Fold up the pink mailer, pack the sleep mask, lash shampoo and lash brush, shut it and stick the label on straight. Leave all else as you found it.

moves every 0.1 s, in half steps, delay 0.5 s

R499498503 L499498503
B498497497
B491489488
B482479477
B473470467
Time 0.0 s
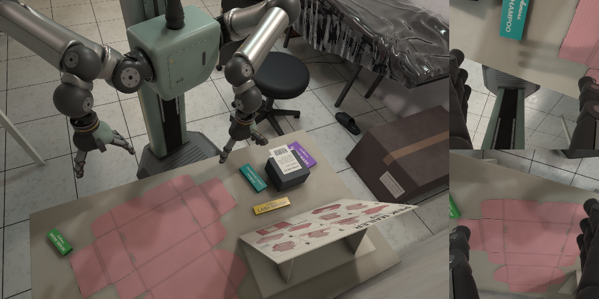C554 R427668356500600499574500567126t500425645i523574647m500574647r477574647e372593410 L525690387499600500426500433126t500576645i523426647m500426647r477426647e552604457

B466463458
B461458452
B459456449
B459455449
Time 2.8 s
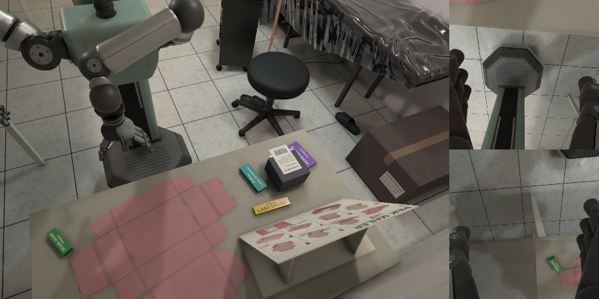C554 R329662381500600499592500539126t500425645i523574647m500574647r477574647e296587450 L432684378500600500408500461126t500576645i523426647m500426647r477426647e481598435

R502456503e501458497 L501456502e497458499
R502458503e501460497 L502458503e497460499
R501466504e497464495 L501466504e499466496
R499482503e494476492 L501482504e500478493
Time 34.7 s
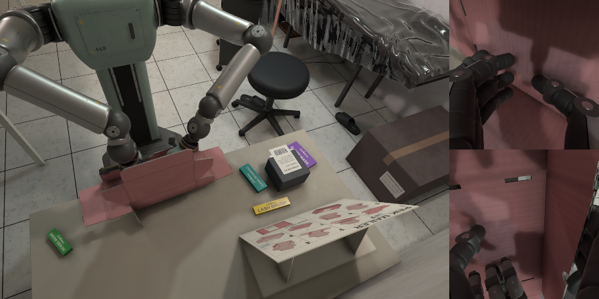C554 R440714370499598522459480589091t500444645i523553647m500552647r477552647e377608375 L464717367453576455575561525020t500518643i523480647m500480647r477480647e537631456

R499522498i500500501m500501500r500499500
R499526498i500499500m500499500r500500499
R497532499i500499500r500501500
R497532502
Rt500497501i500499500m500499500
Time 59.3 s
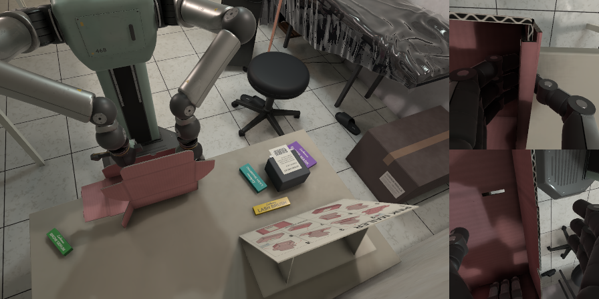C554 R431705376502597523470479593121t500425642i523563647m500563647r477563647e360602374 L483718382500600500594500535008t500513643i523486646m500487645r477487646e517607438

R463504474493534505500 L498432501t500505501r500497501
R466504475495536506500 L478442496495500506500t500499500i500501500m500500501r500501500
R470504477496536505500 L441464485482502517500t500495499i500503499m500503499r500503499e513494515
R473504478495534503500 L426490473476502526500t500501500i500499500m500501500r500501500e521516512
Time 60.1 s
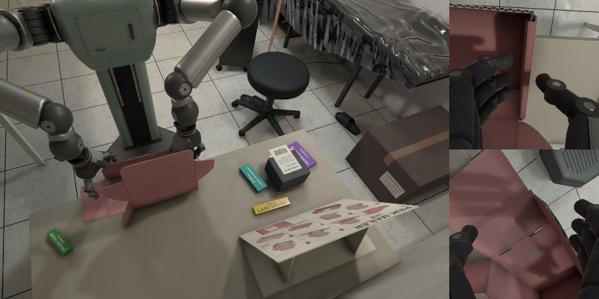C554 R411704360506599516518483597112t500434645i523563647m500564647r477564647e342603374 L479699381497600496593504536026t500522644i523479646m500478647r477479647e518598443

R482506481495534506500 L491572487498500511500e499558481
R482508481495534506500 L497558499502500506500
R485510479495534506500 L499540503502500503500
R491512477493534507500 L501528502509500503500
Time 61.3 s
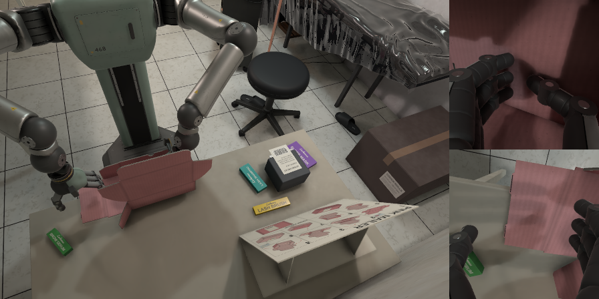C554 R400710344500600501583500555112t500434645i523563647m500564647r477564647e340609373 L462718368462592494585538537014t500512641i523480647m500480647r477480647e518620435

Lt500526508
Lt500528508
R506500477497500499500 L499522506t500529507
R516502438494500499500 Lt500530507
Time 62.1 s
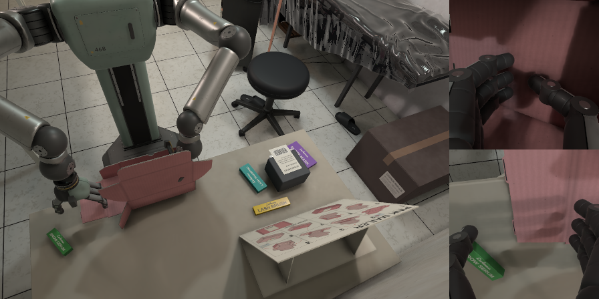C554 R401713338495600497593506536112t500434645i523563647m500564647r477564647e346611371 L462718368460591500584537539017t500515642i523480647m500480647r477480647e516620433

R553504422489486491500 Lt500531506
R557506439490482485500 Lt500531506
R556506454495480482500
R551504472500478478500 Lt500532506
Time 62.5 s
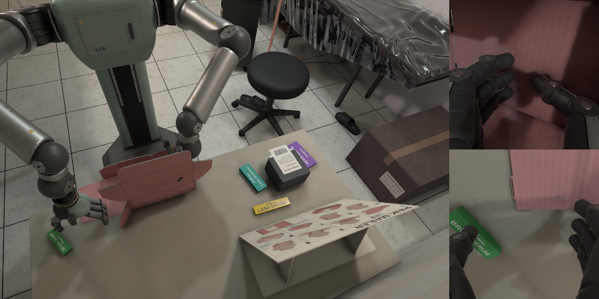C554 R407714321497600493592506538112t500434645i523563647m500564647r477564647e358615370 L461718367459591500584537539019t500517642i523480647m500480647r477480647e516620433

R554502487504476478500
R562500499510476479500 Lt500532506
R571500512512478482500 Lt500532506
R573498525510482486500
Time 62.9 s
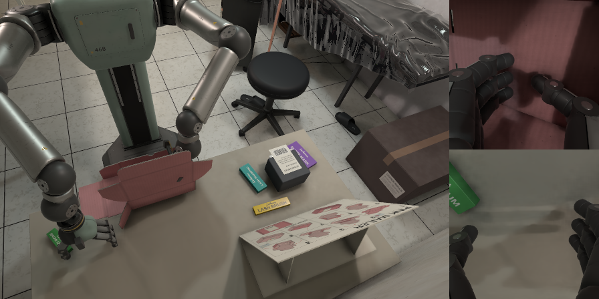C554 R419715306506599487588501548112t500434645i523563647m500564647r477564647e369621370 L461717367459591500584537539020t500517643i523480647m500480647r477480647e516620433

R555500538508486494500 Lt500532506
R530500547507492500500 Lt500533505
R495500542505502507500
R461502524502516513500
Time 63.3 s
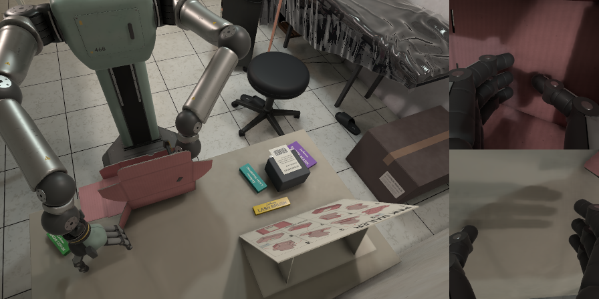C554 R432715304524597495577485562112t500434645i523563647m500564647r477564647e377626372 L461717367460591500584537539020t500518643i523480647m500480647r477480647e516620433

R443506512502526518500
R438508509504530519500
R441506509502530518500
R443506512505534514500
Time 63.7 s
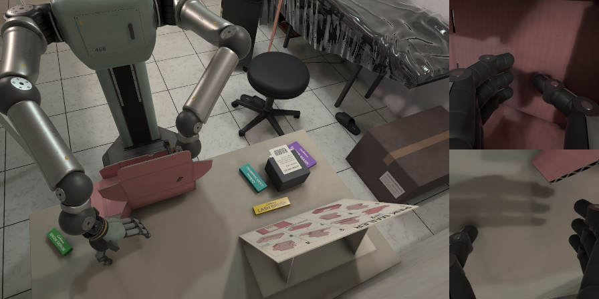C554 R441715312527596503570478568112t500434645i523563647m500564647r477564647e378625372 L461717367459591500584538539021t500518643i523480647m500480647r477480647e516620433

R445506518507528510500
R444504528507512507500
R449500539
R459500553500500500500
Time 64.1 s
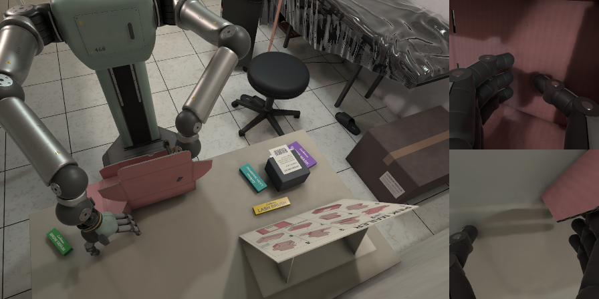C554 R427717315513599500586489550112t500434645i523563647m500564647r477564647e371623370 L461717367459591500584537539021t500519643i523480647m500480647r477480647e516620433

R475500570491500497500
R495498581480500492500e401506507
R511496587476500490500
R519496589483500492500i500501500
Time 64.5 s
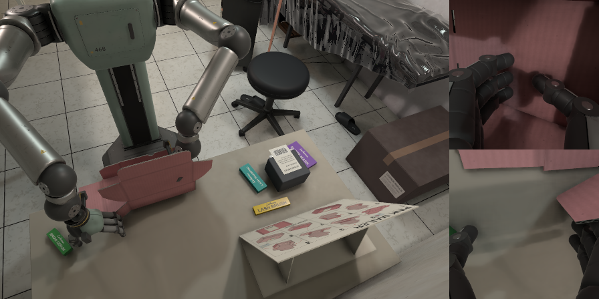C554 R415717321508600502592492538112t500434645i523564647m500564647r477564647e359621369 L461717367459591500584537539021t500519643i523480647m500480647r477480647e516620433

R533498584488498493500
R549502571489498495500
R556502546491498497500
R554502509
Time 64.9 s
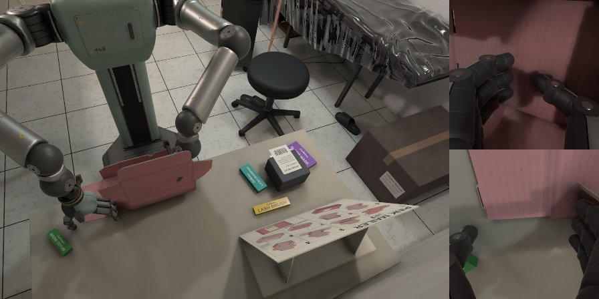C554 R412717334512599491592492538112t500434645i523564647m500564647r477564647e339622370 L461717367459591500584537539021t500519643i523480647m500480647r477480647e516620433

R548504484499500498500r500502499
R535504476r500503499 Lt500531505
R516502477501500502500
R490498478507500503500
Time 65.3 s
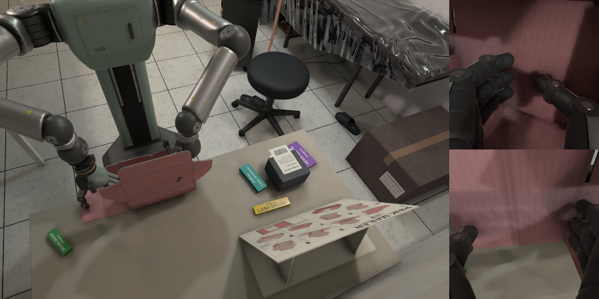C554 R419717351517597481591492540112t500434645i523564647m500564647r477562647e340623370 L461717367459591500584537539021t500519643i523480647m500480647r477480647e516620433

R470496482509500503500e482492502
R463496484509500503500e481488504
R462498490509500503500e481490504
R461498493508500504500r500499501e481492504
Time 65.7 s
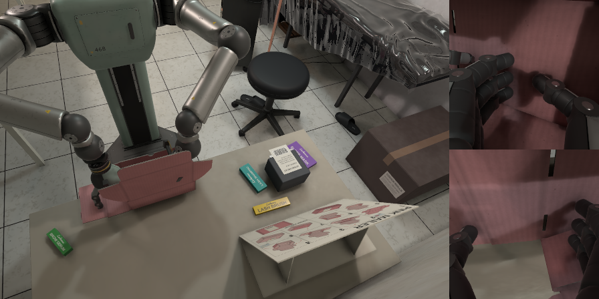C554 R428717348517596480591492540112t500434645i523564647m500564647r477563646e347623369 L461717367459591500584537539021t500519643i523480647m500480647r477480647e516620433

R468496493508500504500e485492503
R487498499e498496501
R498500501r500499500
hold
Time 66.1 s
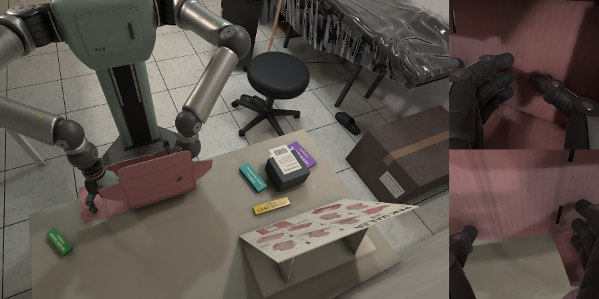C554 R422717344515598486591491539112t500434645i523564647m500564647r477566646e343621370 L461717367459591500584537539021t500519643i523480647m500480647r477480647e516620433

hold
Lt500530505
hold
R504500502
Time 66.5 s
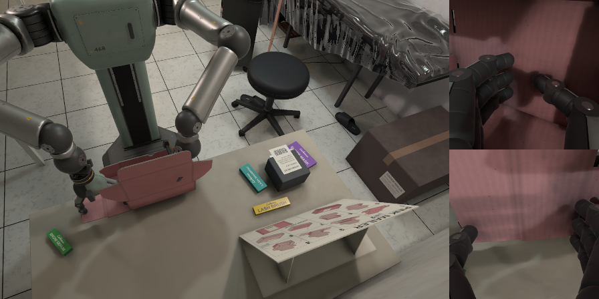C554 R416716344513599491592491539112t500434645i523564647m500564647r477565647e341620370 L461717367459591500584537539021t500519643i523480647m500480647r477480647e516620433

hold
hold
R503500501
hold
hold
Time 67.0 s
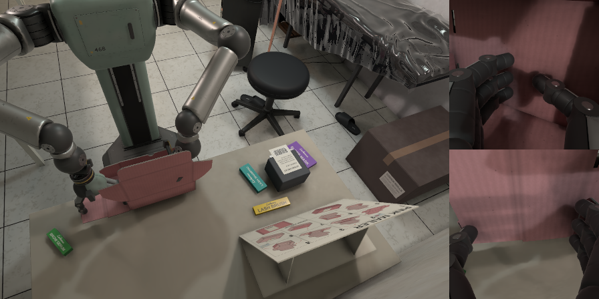C554 R416716344513599491592491539112t500434645i523564647m500564647r477564647e341620370 L461717367459591500584537539021t500519643i523480647m500480647r477480647e516620433

R459502504508500504500t500501500i500499500m500499500r500499500
R415504507515500507500t500505500i500496500m500496500r500495500
R400504520517502508500i500495500
R405502538516502506500t500504500i500495500m500496500r500496500
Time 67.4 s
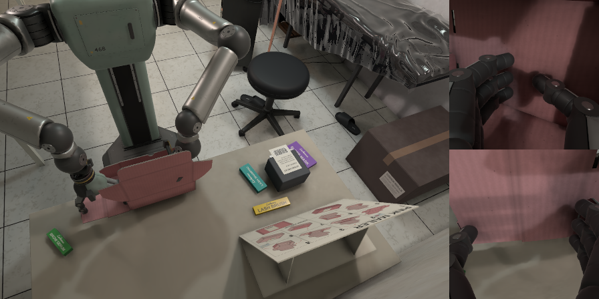C554 R416716344513599491592491539112t500434645i523564647m500564647r477564647e341620370 L461717367459591500584537539021t500519643i523480647m500480647r477480647e516620433

R424500559509500503500i500501500m500501500r500499500e432498525
R438500576t500503501i500498500m500497500r500497500e428496530
R450500590t500499500m500499500r500499500 Lt500530505
R462500594t500499500i500499500m500499500
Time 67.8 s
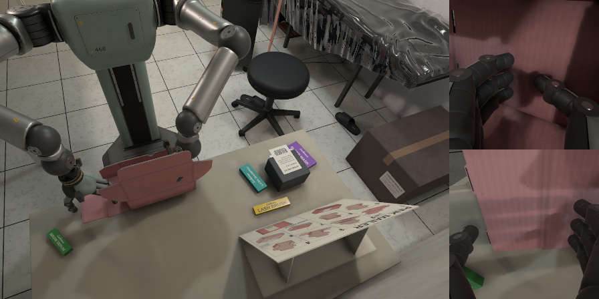C554 R399717347509600501592492538104t500438645i523560647m500560647r477560647e331621372 L461717367460591500584537539021t500519643i523480647m500480647r477480647e516620433

R496500585t500507501i500497501m500497501r500496501
R530500572t500501500i500499500m500499500r500501500
R554502543t500503500i500498500m500499500r500499500
R562502513t500498499i500501499m500501499r500502499e560492471
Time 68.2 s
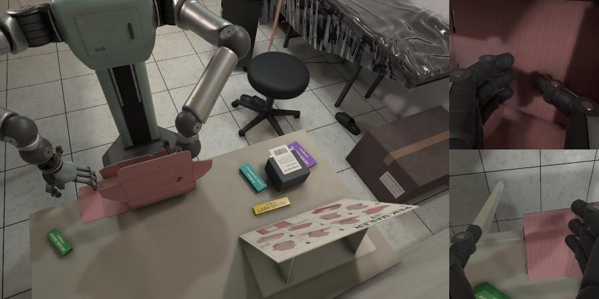C554 R386717362508600503592491538101t500440645i523559647m500559647r477558647e315621379 L461717367459591500584537539021t500519643i523480647m500480647r477480647e516620433

R541500479r500501500
R519498450i500501500
R521496439 Lt500530505
R540494438
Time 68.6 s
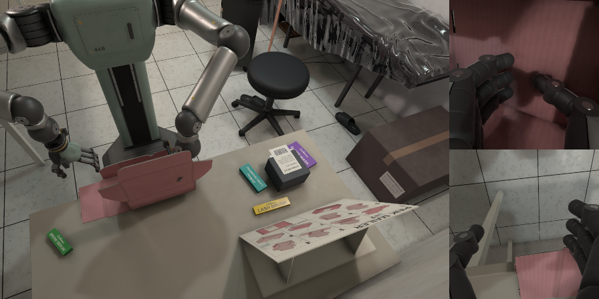C554 R392718377508600503592492538098t500442645i523557647m500557647r477557647e316622378 L461717367459591500584537539021t500519643i523480647m500480647r477480647e516620433

R560496442
R571496451e576494480
R577496457e582492482
R578498466
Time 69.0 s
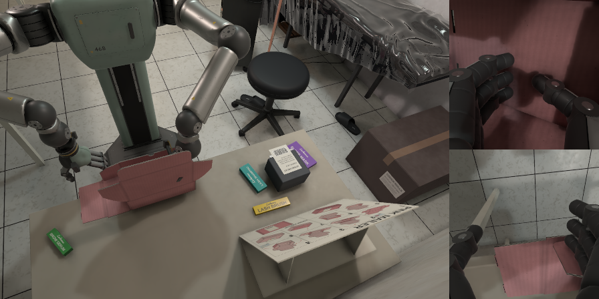C554 R398717367508600503592491538100t500440645i523558647m500558646r477558647e323621375 L461717367460591500584537539021t500519643i523480647m500480647r477480647e516620433

R569502499
R558502528
R538502537498502501500i500502499
R517502539i500503499
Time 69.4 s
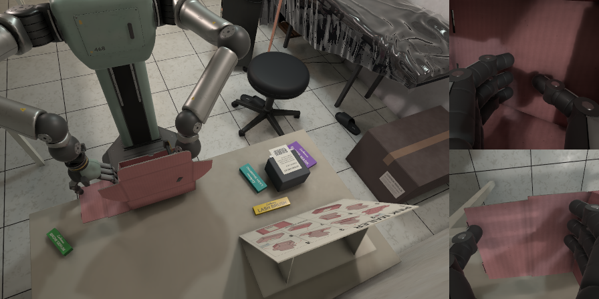C554 R413717357508600504592491538100t500440645i523557647m500558646r477557647e339619371 L461717367460591500584537539021t500518643i523480647m500480647r477480647e516620433

R500500532
R488500525 Lt500529506
R478500510i500502500
R466500497i500501500
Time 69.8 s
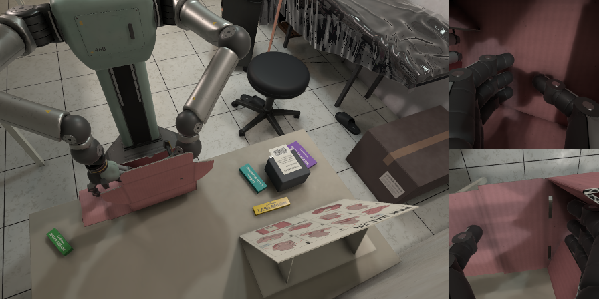C554 R423717361508600503592492538100t500440645i523556647m500558646r477558647e350620369 L461717367460592500584537539021t500519643i523480647m500480647r477480647e516620433

R462498487
R462498480i500496501e472492505
R467498477i500496501
R473498478502498499500t500502500m500497500r500499499
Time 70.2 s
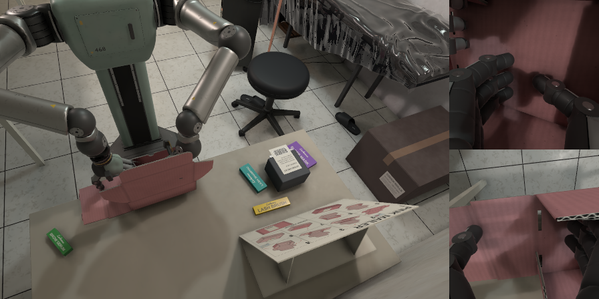C554 R421717365508600502593492536100t500440645i523562646m500558646r477558647e348621369 L461717367460591500584537539021t500519643i523480647m500480647r477480647e516620433

R483500490507498485500t500505500i500495500m500494500r500495500
R492498498511500473500t500509500i500492500m500491500r500492500
R481494501513500469500t500510500i500490500m500489500r500490500
R467488501513500467500t500509500i500489500m500488500r500489500
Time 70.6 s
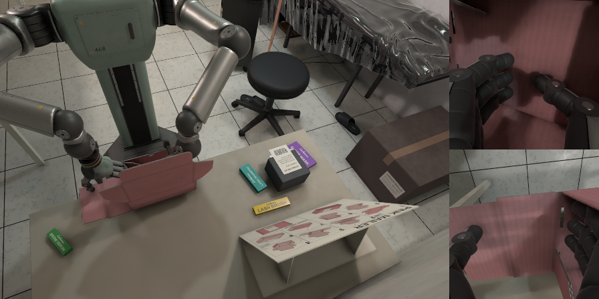C554 R414716361508600503592492537100t500440645i523560646m500558646r477558647e341620370 L461717367460592500584537539021t500519643i523480647m500480647r477480647e516620433

R457486501515500465500t500507500i500489500m500494500r500489500
R450484498515500465500t500506500i500495500m500494500r500495500
R449482496513500467500t500506500i500495500m500496500r500495500
R449484496513502467500t500499500i500499500m500499500r500499500
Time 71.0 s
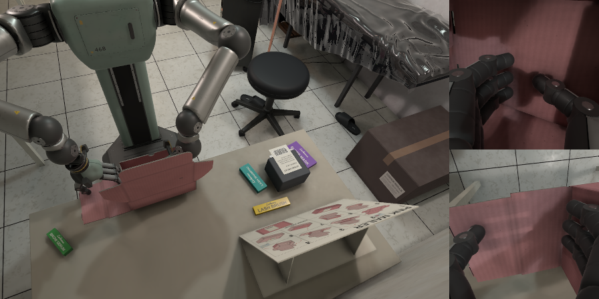C554 R410715360523597510590475537085t500447645i523552647m500550646r477551647e326623374 L461717367460592500584537539021t500519643i523480647m500480647r477480647e516620433

R453490496515500468500t500503500i500495500m500496500r500495500
R458498492515500468500t500501500i500499500m500498500r500499500
R466520489515500468500t500505500i500498500r500499500
R473538489511500470500t500507500i500497500m500497500r500497500 Lt500528506
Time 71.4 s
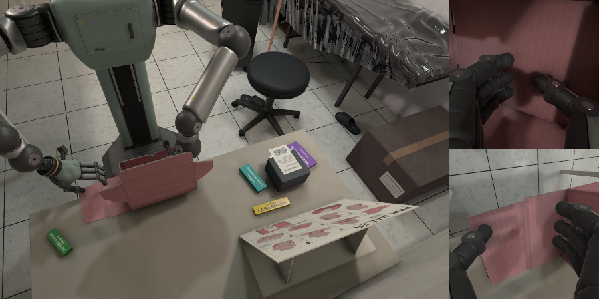C554 R400712359547586519580449533070t500454645i523543647m500541646r477542646e305628384 L461717367460592500584537539021t500519643i523480647m500480647r477480647e516620433

R485530493508500483500t500514499i500492500m500493500r500493500
R496512498t500502500i500499500m500501500r500501500
Ri500502500r500502500
Rm500504500
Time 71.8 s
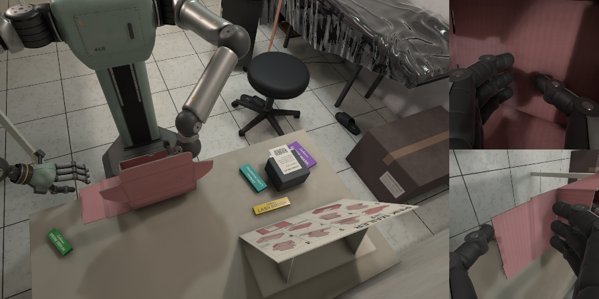C554 R390712358566569528564428526066t500456645i523540647m500539646r477539647e295633392 L461717367460592500584537539021t500519643i523480647m500480647r477480647e516620433

R507500503
R523512509r500501500e510500490
R543522517499500498500e516504489
R550506519501502494500
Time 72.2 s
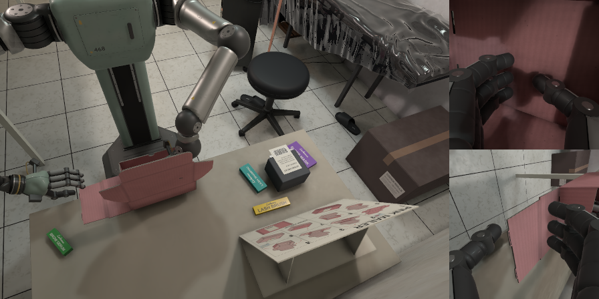C554 R388716357572563530558422524058t500462645i523537647m500537646r477537647e295636392 L461717367460592500584537539021t500519643i523480647m500480647r477480647e516620433

R548482520504502492500
R537460516505500487500
R531444513506500481500
R525436507510500476500
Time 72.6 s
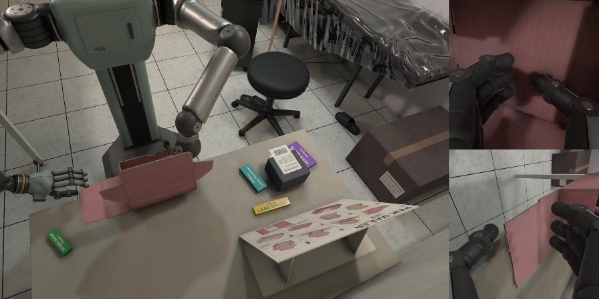C554 R394718359572562530558422524061t500460645i523539647m500539646r477539647e296636391 L461717367460592500584537539021t500519643i523480647m500480647r477480647e516620433

R526434509513500469500
R527442511513500467500
R527448511514500464500
R530456511514500464500
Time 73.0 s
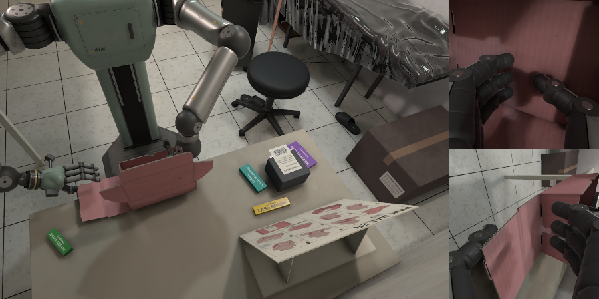C554 R401710362578554532550416520062t500459645i523539647m500539646r477539647e296637392 L461717367460592500584537539021t500519643i523480647m500480647r477480647e516620433

R532464512514500464500
R535474512516500463500
R535486512517500464500
R536496507515502465500t500502500
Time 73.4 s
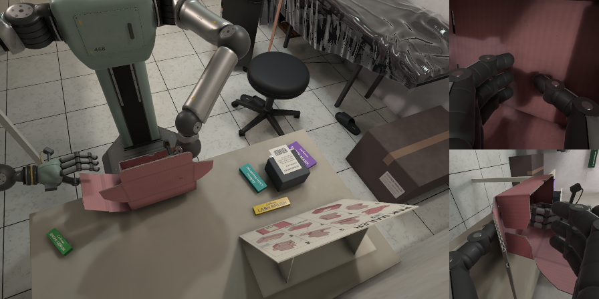C554 R406697364588531536529405512063t500458645i523539647m500539646r477539647e293640394 L461717367460592500584537539021t500519643i523480647m500480647r477480647e516620433

R535506498513502467500
R530528480511500473500
R525550466506500484500
R527550465498502504500e546524476
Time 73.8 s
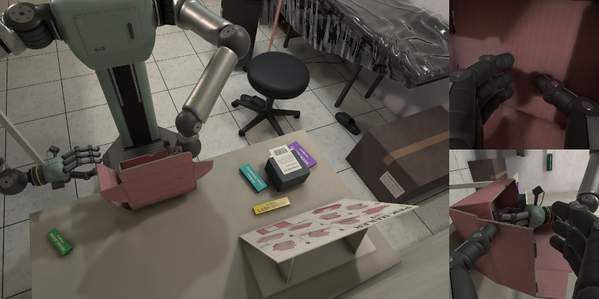C554 R413690367592502539502400500063t500458645i523539647m500539646r477539647e296649393 L461717367460592500584537539021t500519643i523480647m500480647r477480647e516620433

R527540472494502519500t500499501 Lt500528506
R519520482493500515500
R508508494497500507500t500498501
hold
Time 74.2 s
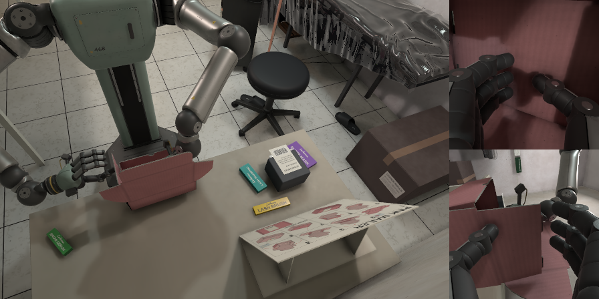C554 R419696363591482538483402493060t500461645i523539647m500539646r477539647e306664391 L461717367460592500584537539021t500519643i523480647m500480647r477480647e516620433

Rt500497500 Lt500528505
R504500502498500504500
R509496503493500515500
R516492506488498528500
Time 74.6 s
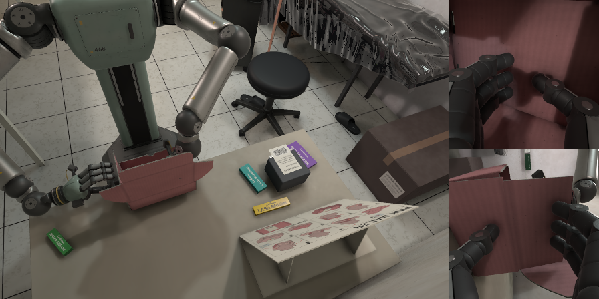C554 R423701359592491538492400496060t500461645i523539647m500539646r477539647e310662387 L461717367460592500584537539021t500518643i523480647m500480647r477480647e516620433

R519492506485498535500t500498500
R517494508486498536500
R517496508486498536500
R516498506486498536500
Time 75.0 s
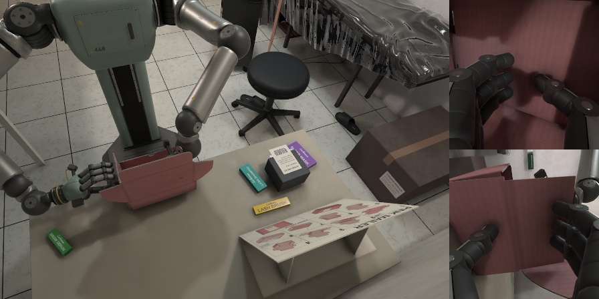C554 R423701359592497538497400499062t500460645i523539647m500539646r477539647e309658386 L461717367460592500584537539021t500519643i523480647m500480647r477480647e516620433

R516500506485498535500t500501500
R517500508484500537500e521444485
R517500508484500537500e527444479 Lt500527505
R516500506484498537500
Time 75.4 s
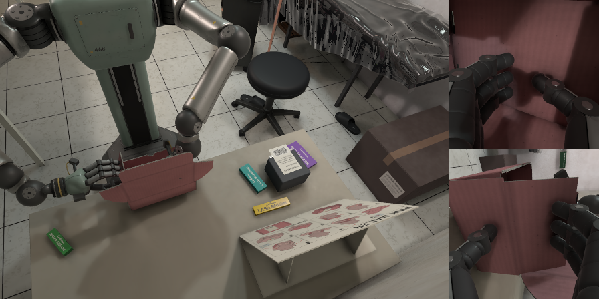C554 R427700361588528538526404511063t500458645i523539647m500539646r477539646e309644382 L461717367460592500584537539021t500518643i523480647m500480647r477480647e516620433

R516504506486498536500
R516506506486500536500
R516508506484500537500r500500501
R516510506484498537500t500502500i500498500m500498501r500498501
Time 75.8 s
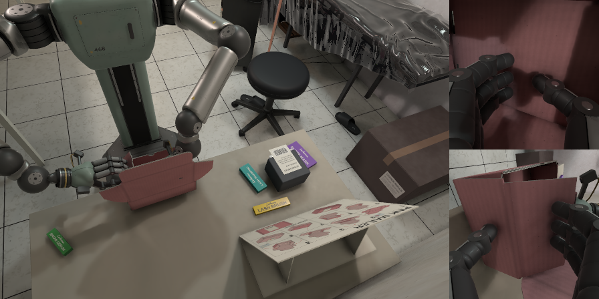C554 R429701362579551533547414520062t500459645i523539647m500539646r477539646e312632379 L461717367460592500584537539021t500519643i523480647m500480647r477480647e516620433

R513512505486500536500i500499500m500499500r500499500
R512514504484500537500t500507499i500496500m500496500r500497500e578454483
R512516504484500537500t500512498i500494499m500494499r500494499e585454486
R509516503486500536500t500514497i500492499m500492499r500492499 Lt500528506
